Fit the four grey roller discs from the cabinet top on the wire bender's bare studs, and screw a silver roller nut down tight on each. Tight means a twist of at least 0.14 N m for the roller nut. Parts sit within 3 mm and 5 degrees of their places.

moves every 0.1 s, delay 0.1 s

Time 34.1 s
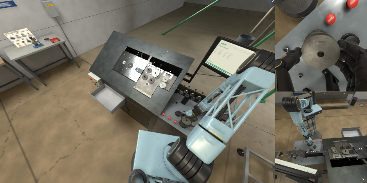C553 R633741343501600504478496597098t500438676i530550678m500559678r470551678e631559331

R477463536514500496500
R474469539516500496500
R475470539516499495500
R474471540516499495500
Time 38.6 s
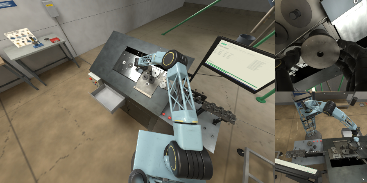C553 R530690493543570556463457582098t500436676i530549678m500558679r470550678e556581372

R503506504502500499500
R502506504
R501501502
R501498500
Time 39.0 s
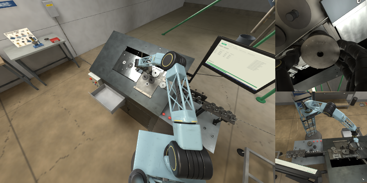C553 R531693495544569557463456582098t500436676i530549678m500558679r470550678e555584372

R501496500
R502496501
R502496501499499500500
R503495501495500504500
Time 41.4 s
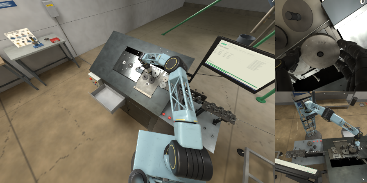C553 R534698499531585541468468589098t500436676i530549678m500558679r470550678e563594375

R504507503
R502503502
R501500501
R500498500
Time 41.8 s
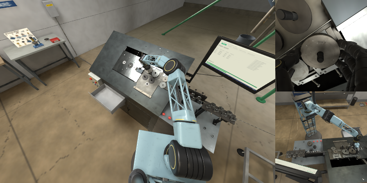C553 R535702502531585542468468589098t500436676i530549678m500558679r470549678e562599376

hold
hold
R501501500t500513501i500494500m500494500r500494500
Rt500501500i500500501m500500501r500500501
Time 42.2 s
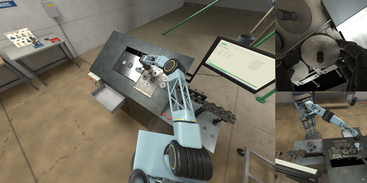C553 R535703502531585542468467589098t500436676i530549678m500558679r470549678e562600377

Rt500499500i500501500m500501500r500501500
Rr500501500
Rt500501500i500501500m500501500r500502500
Rt500501500i500502500m500502500r500502500
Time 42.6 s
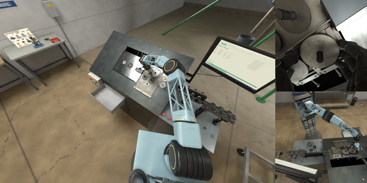C553 R535703502531585543468467589102t500433675i530551678m500559679r470550678e562600377

Rt500497500i500506500m500505500r500507500
Ri500510499m500505499r500512500
Rt500498500i500510499r500515499
Rt500501500m500501499r500513499
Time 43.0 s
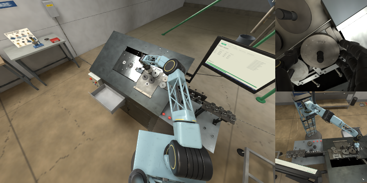C553 R535703502531585542468468589109t500432676i530558678m500563678r470556678e562600377

Rt500502500i500503500m500499500r500513499
Rt500502500m500498500r500513499
Rt500502500r500514499
hold
R501500501r500514500
hold
R501499501r500514499
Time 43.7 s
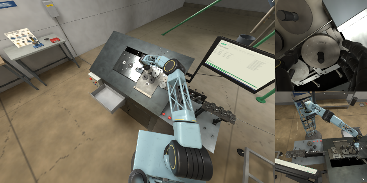C553 R535703502531585542468468589105t500435676i530563678m500562678r470560678e562600377

R501498501t500500501
hold
hold
Rt500499500r500513498
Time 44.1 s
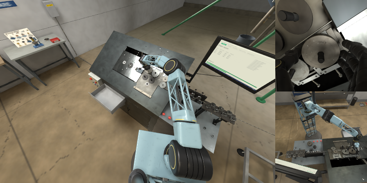C553 R535703501531585542468468589104t500435676i530563678m500562678r470562678e563599377

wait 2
R497487496
R493474489
R493464479501503502500r500501500
R498464472502506503500t500500499r500491501
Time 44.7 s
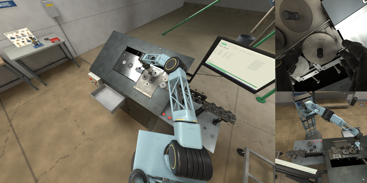C553 R534697499531585542468468589105t500434676i530563678m500562678r470573677e563594375

R506474469504511505500t500501500r500490501
R513488468505515507500t500501500r500493501
R517497470506516507500
R518501472507516507500r500498500
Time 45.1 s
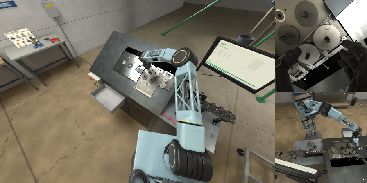C553 R536686487532584543484460590104t500435676i530563678m500562678r470564678e570576369

R518503472507516508500
R518504472507516508500
R518504473507516508500
R519504474507516507500
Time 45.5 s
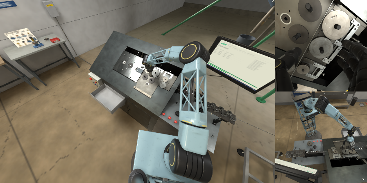C553 R543687475532583545510449585104t500435676i530563678m500562678r470562678e576566364

R518505474507516507500
R518505474508515508500
R518505474508515508500
R518506474508515508500
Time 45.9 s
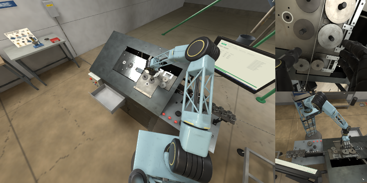C553 R552689464534581548536442573104t500435676i530563678m500562678r470562678e581558358

R518506475508515508500
R518506475508515508500
R518506475508515508500
R519506474508515509500
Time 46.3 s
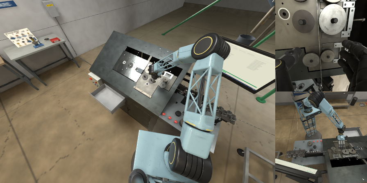C553 R560691453535579550558440555104t500435676i530563678m500562678r470562678e584553354

R518507474508515509500
R519507475508515508500e518498492
R518507475508515508500
R518507475508515509500
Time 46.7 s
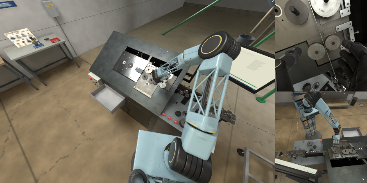C553 R568694442536577552576443532104t500435676i530563678m500562678r470562678e591551350

R518507475508514509500
R518507475508514510500
R518508475507514510500
R518508475507515510500
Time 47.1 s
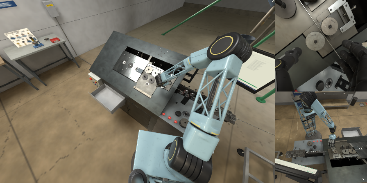C553 R576697431537576553588453507104t500435676i530563678m500562678r470562678e600551346

R518508475507515510500e527506490
R518508475507514510500e529508489
R518508475507514510500e529508488
R516507477506513509500
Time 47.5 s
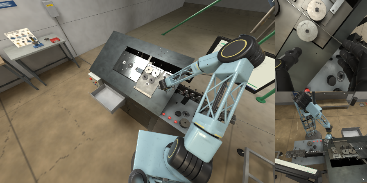C553 R584700420537576553593467482104t500435676i530563678m500562678r470562678e611553342

R510504485504508506500
hold
R500501500
hold
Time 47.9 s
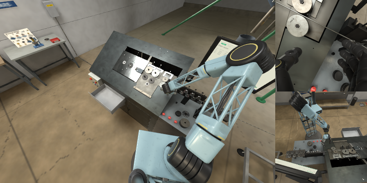C553 R588702414536576553592478469104t500435676i530563678m500562678r470562678e619555339

hold
hold
R501500500
R501501501
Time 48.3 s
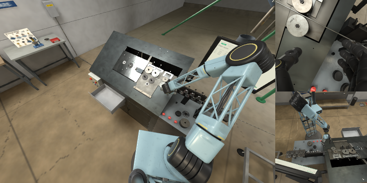C553 R588702414536576553592478469104t500435676i530563678m500562678r470562678e619555339

hold
hold
hold
R507504489502506504500
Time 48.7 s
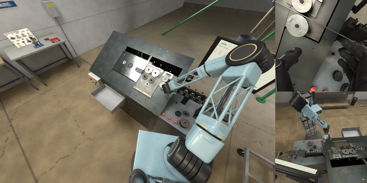C553 R589703414536577553592478469104t500435676i530563678m500562678r470562678e619555339

R514507478505513509500
R518508474506515511500
R518508475506515511500
R516510475505514511500
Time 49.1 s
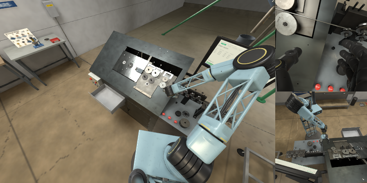C553 R594706406536578552587492452104t500435676i530563678m500562678r470562678e626558335

R516510475504514511500e532513478
R517509475504515512500e532513476
R516509476503515512500e530513475
R516510476503515511500
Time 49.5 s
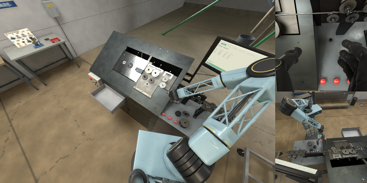C553 R602710395533581549574510433104t500435676i530563678m500562678r470562678e640563325

R515510476502515511500
R516510476501515511500
R515510476501515511500
R514510476501515511500
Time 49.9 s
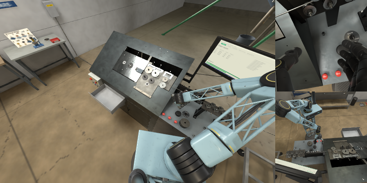C553 R609715384530585544554523419104t500435676i530563678m500562678r470562678e652568314

R515510477500515511500
R514511477499516511500
R514511477498516511500
R513511478497515511500e514507473
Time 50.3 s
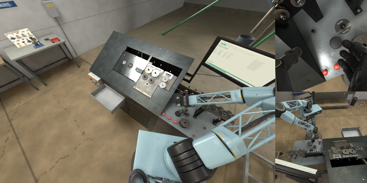C553 R615719374525590537529529409104t500435676i530563678m500562678r470562678e660573302

R513511478497515510500e512507475
R513512478496516510500e510506477
R513512479496516510500
R513511479496516509500
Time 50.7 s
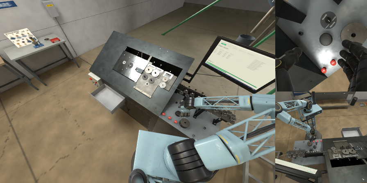C553 R621724364518595527501527404104t500435676i530563678m500562678r470562678e666576290

R513511478495516509500
R513512478495516508500
R513513479495516508500
R513513479494517508500e507508484
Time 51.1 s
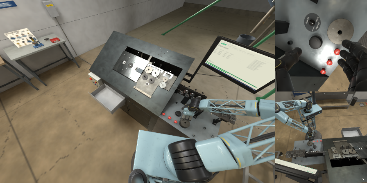C553 R626729355511598517475519405104t500435676i530563678m500562678r470562678e669577282

R513513479494517507500
R512514479494516506500
R511514480494516505500
R510514484495514504500
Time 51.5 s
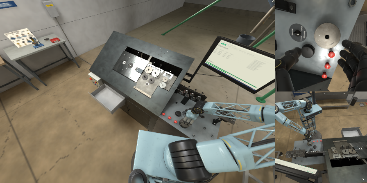C553 R632736345504600506450507414104t500435676i530563678m500562678r470562678e672581276

R508516488496512503500
R505519492497510502500
R502520496498507501500e506520501
R500513499499504500500
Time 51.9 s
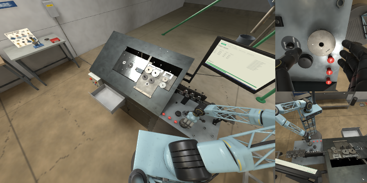C553 R635743341500600500436500423104t500435676i530563678m500562678r470562678e674587273

R500504499
hold
hold
hold
